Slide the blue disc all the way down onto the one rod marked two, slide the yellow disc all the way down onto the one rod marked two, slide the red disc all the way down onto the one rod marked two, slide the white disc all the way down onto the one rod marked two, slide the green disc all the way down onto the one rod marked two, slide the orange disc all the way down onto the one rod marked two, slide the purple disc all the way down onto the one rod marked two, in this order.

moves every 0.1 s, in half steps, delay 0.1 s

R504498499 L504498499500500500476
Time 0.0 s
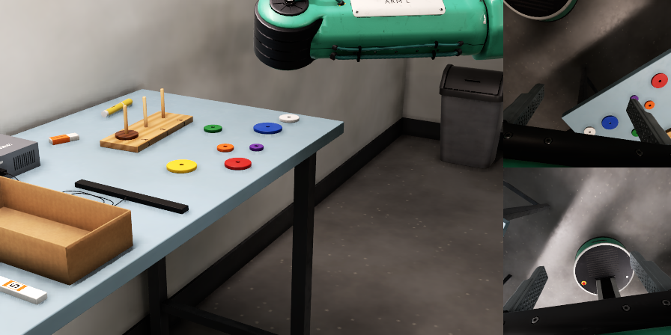C521 R630548666500600500596500527110e719521661 L561561595499600499403499474110e518545524

L496506506499512503500
L482516517496530506500e498498513
L466532531492544507500e498500520
L452546544491552510500
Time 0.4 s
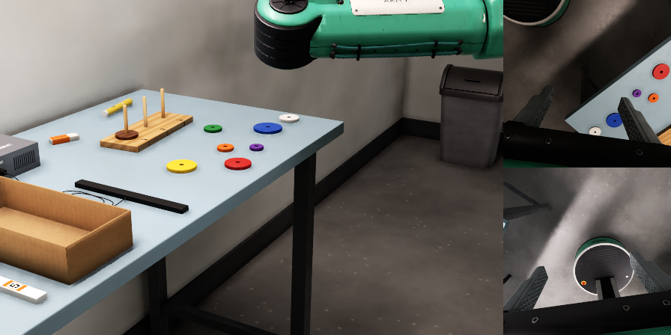C521 R630548666500600500596500527110e720521661 L557565599496600496400496493086e518545526

L444556551491558510500
L441558554491560510500
L441558554489562512500
R503498497 L441558556489564512500
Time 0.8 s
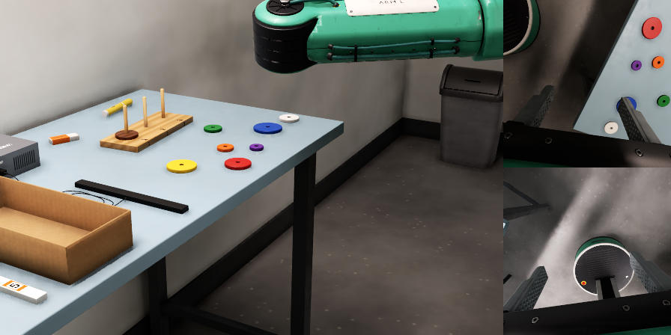C521 R630548666500600500596500527110e719521661 L543579612485599492410490543086e518550533

L439558557489566512500
L439556557489566512500
L441556556489566512500
L441556556489566512500
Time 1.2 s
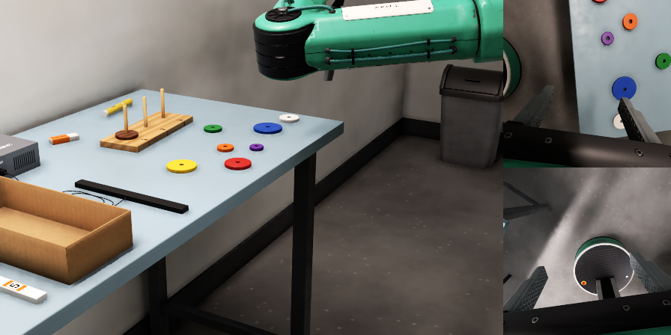C521 R630548666500600500596500527110e719521661 L531590623476597492437490577086e519555540

L440558559491566511500
L442558558491564511500e505512526
L443560556491562511500
L447558554491558511500
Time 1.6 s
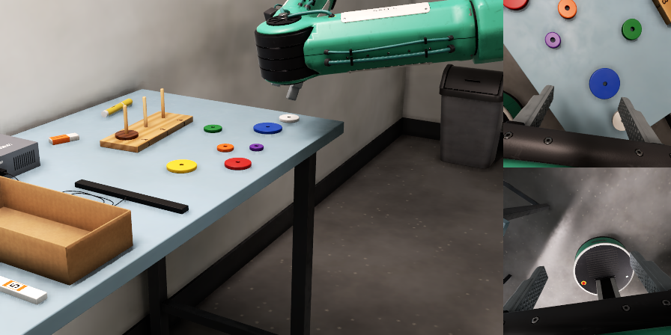C521 R630548666500600500596500527110e720521661 L518603636467594499480495598086e520558545

L458550544493554511500
L471536531494550508500
L485520518496536506500
L496504506
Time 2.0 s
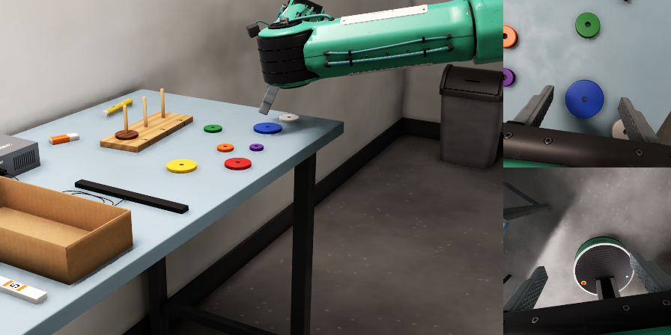C521 R630548666500600500596500527110e720521661 L511612644462592506515500599086e521560548

L500498500501504502500
hold
hold
L506504498
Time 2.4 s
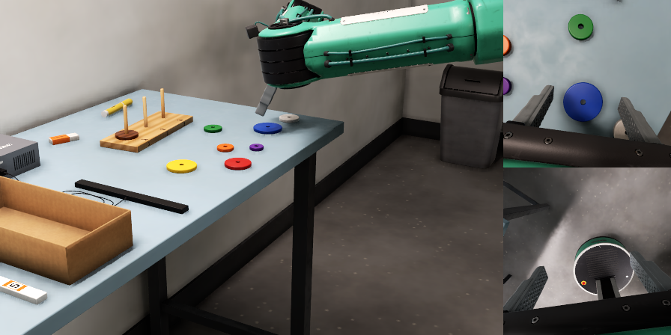C521 R630548666500600500596500527110e720521661 L511612644462592507517500599086e521560547

L508514497
L509528497
L509542497
L508542497
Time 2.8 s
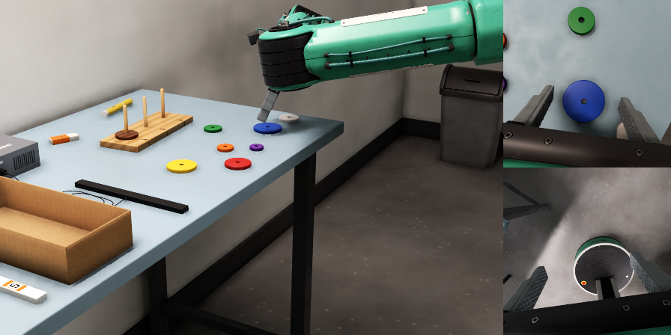C521 R630548666500600500596500527110e720521661 L513618643462592507517500599086e521562547

L504530499
L501516497
hold
L502498499
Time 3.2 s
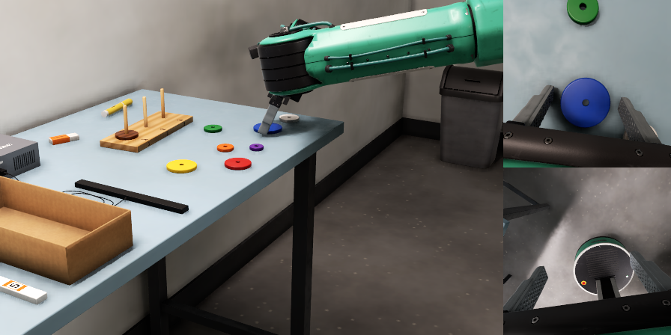C521 R630548666500600500596500527110e720521661 L513623643462592507517500599086e521563547

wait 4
L504494499
hold
L503494497
L503496497
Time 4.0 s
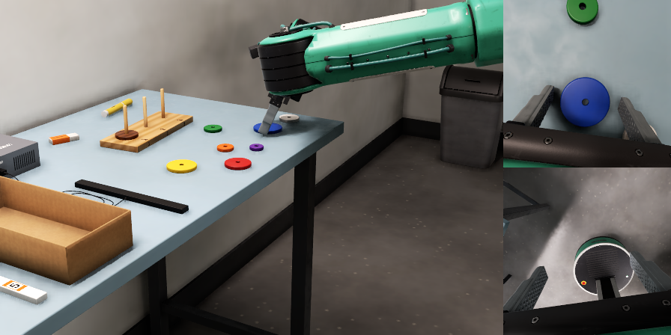C521 R630548666500600500596500527110e720521661 L513623643462592507517500599086e521563547

hold
L502498499
L502500499
L502502499501500502468
hold
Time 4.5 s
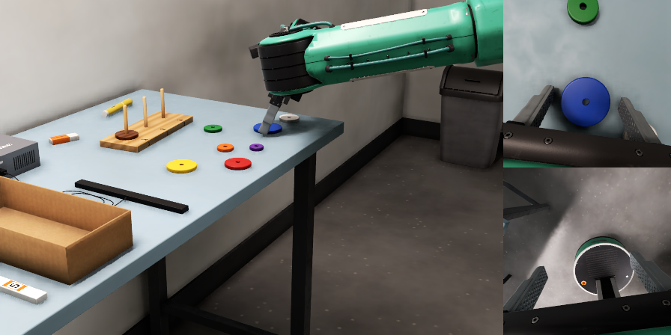C521 R630548666500600500596500527110e720521661 L513623643462592507517500599086e521563547

hold
hold
L501492497
L497474497
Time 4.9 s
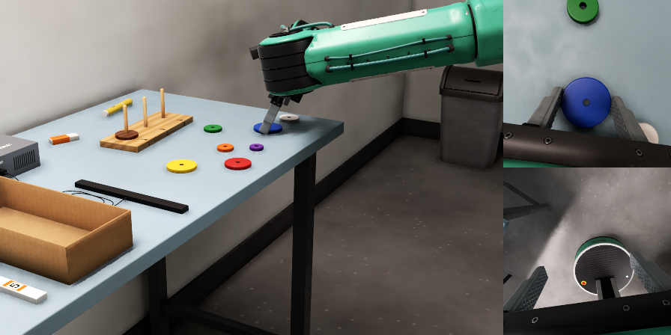C521 R630548666500600500596500527110e720521661 L513623643461592507517500599065e521563547

L486456496
L455446492
L426446488
L413452488
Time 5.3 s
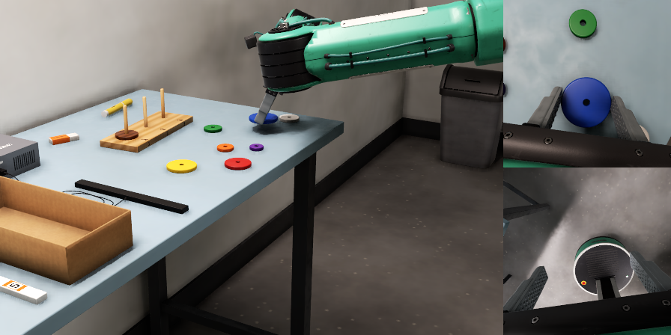C521 R630548666500600500596500527110e720521661 L506615642461592507517500599065e520560545

L409456487
L408460485e497480497
L406460486
L408462485
